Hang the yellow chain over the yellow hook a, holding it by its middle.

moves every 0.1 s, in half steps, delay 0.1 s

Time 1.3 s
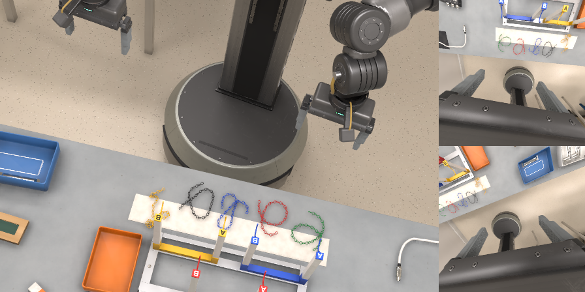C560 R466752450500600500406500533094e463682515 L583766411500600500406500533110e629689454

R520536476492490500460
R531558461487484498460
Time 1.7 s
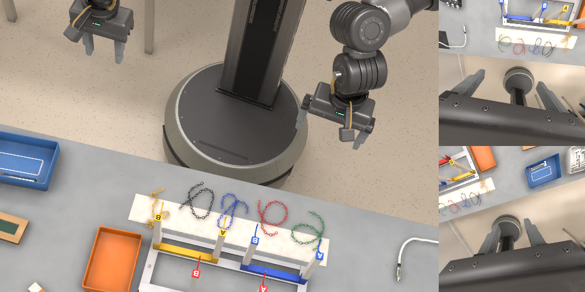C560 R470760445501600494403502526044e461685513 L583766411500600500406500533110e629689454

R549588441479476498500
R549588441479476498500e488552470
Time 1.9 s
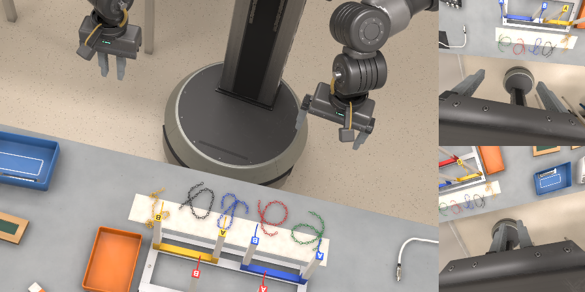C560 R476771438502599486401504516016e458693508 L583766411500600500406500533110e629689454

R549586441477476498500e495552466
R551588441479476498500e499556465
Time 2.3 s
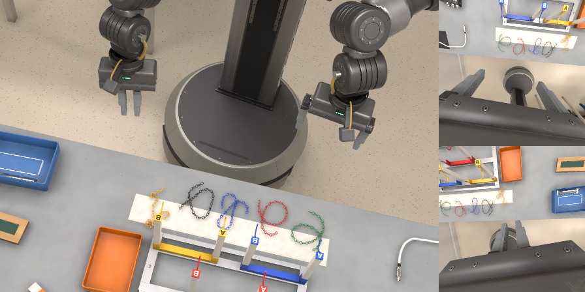C560 R485788427507596474400507500016e458704501 L583766411500600500406500533110e629689454

R549588441477476498500
R549586441477476498500
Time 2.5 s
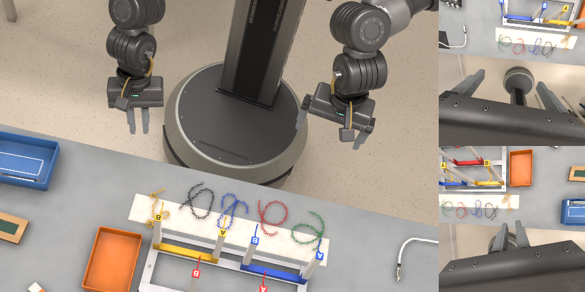C560 R490796421510594468401507491016e459710497 L583766411500600500406500533110e629689454

R552588443479476498500
R549588441479476498500e523574465
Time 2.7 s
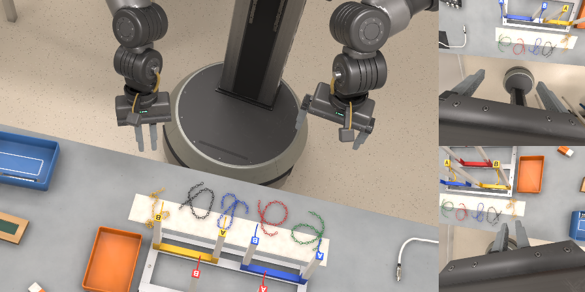C560 R495805415513592463402507483016e460718494 L583766411500600500406500533110e629689454

R548590443477476498500e526578466
R544592446477476498500e523582473
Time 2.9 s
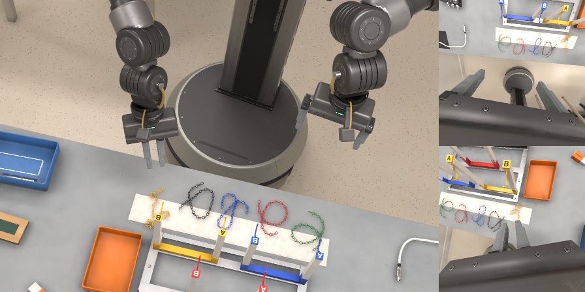C560 R498811411516590459403506477016e462721492 L583766411500600500406500533110e629688454

R540598455479476498500
R534602465479476498500e509606486
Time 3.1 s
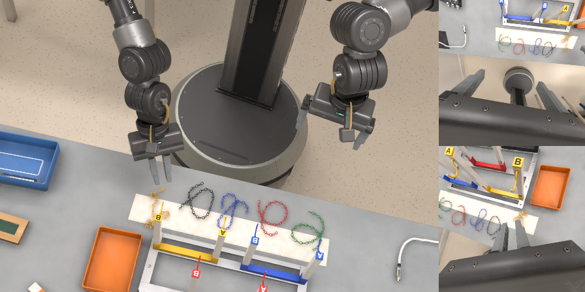C560 R504823405521586453406505467016e466734488 L583766411500600500406500533110e629689454

R520604478482478500500
R510604488482480500500
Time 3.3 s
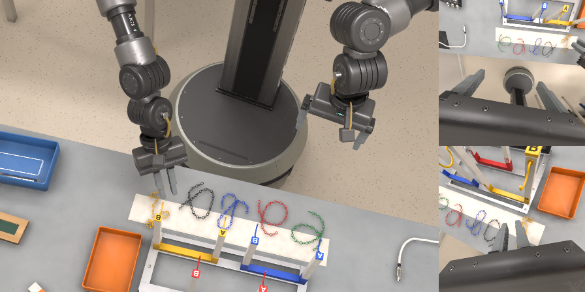C560 R506830403524584451408503461016e466739487 L583766411500600500406500533110e629689454

R503586495485486499500e495588507
R500562500489490498500e492570510
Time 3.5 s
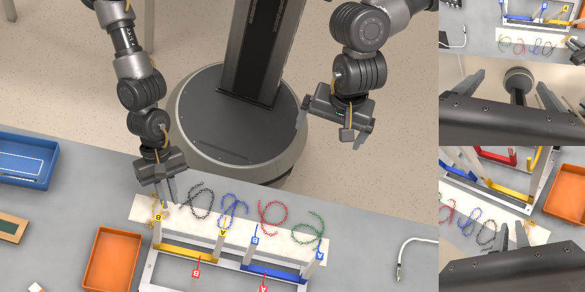C560 R507840402527581448411501455016e466748487 L583766411500600500406500533110e629689454

R500534500
hold
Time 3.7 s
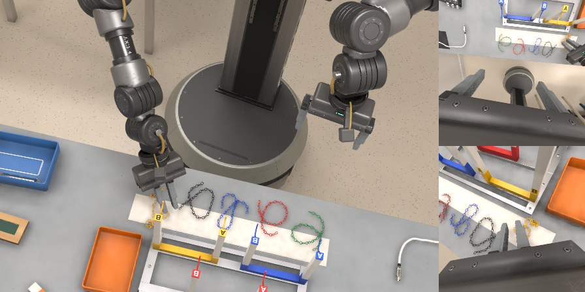C560 R507845402529579447412501453016e466756488 L583766411500600500406500533110e629688454

hold
hold
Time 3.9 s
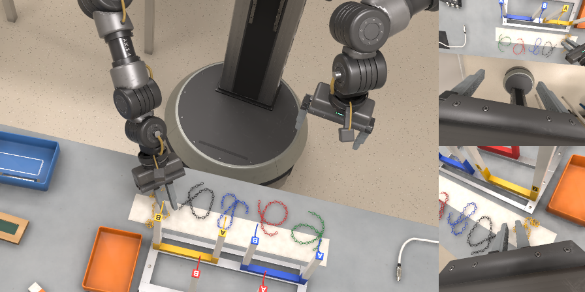C560 R507846402529579446412500452016e465758489 L583766411500600500406500533110e629689454

hold
R500508498
R500518498
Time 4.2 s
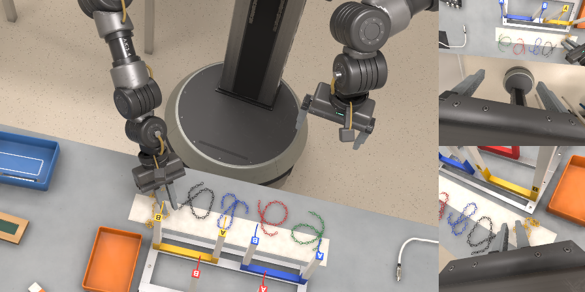C560 R507846402529579446412500452016e465758489 L583766411500600500406500533110e629689454

R502526498
R500526498
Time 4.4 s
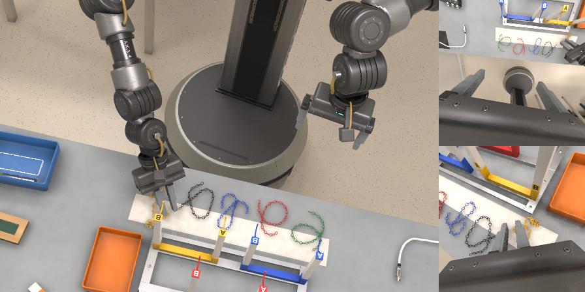C560 R507848401529579446412500452016e466759488 L583766411500600500406500533110e629689454

R502524500
R500520500
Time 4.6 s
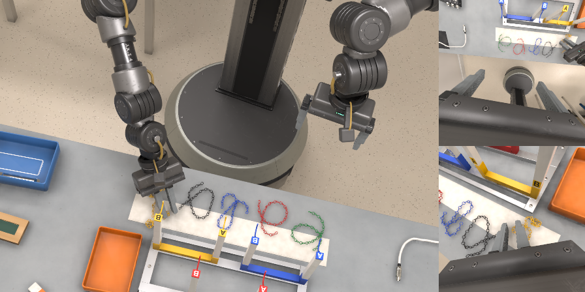C560 R507851401529579446412500453016e468762488 L583766411500600500406500533110e629689454

hold
hold
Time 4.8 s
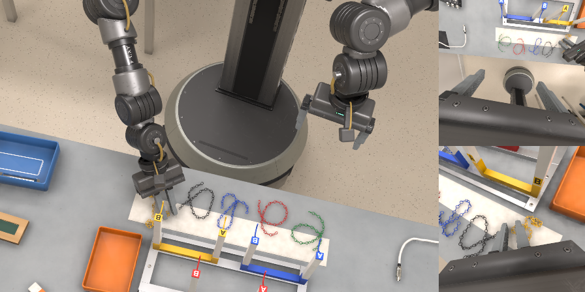C560 R507852401529579446412500452016e468763488 L583766411500600500406500533110e629689454

R500508500500500500484
hold
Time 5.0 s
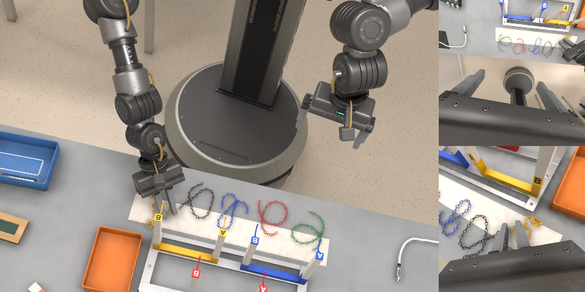C560 R507852401529579446412500453014e468763489 L583766412500600500406500533110e629689454

hold
hold
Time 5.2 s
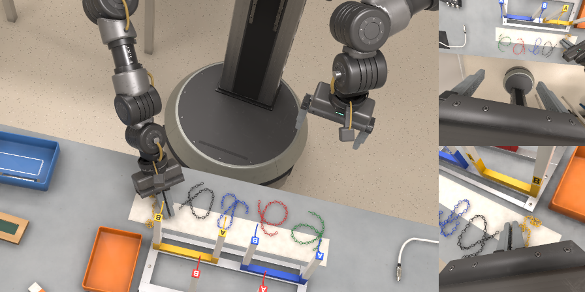C560 R507852401529579445412500453004e468763489 L583766412500600500406500533110e629689454

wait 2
R504490501501496504500
R504472501498492509500
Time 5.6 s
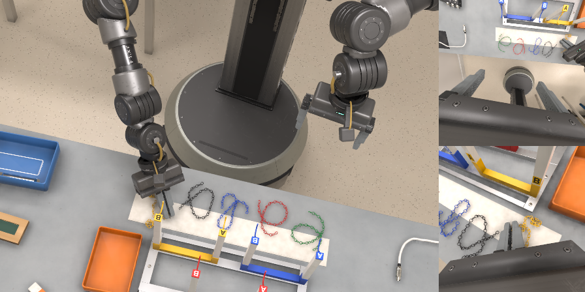C560 R507852401529579445412500453004e468763489 L583766412500600500406500533110e629689454

R505436497493484516500
R506410499490478522500
